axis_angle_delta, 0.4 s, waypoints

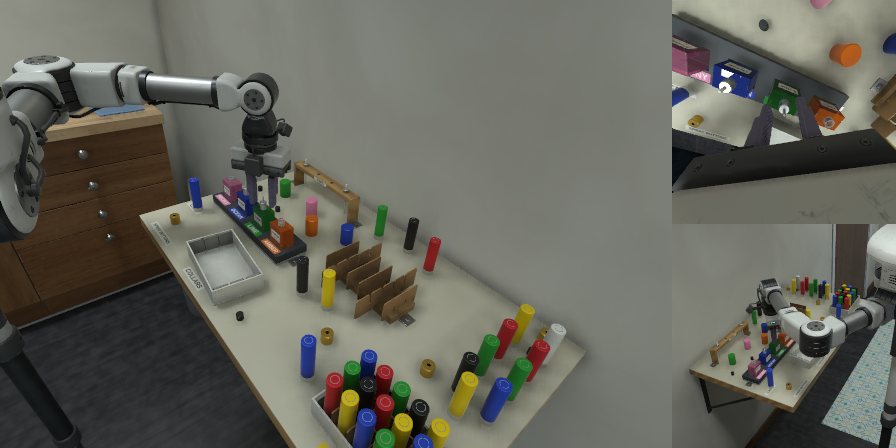R 620 217 91, 0 0 -100, 77 -64 -1, 33. Base. Camera 433 -481 521, 39 73 -56, 90 -43 7

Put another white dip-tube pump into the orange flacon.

position: 0.4 0.1 1.8
base: 0.0 0.0 0.0
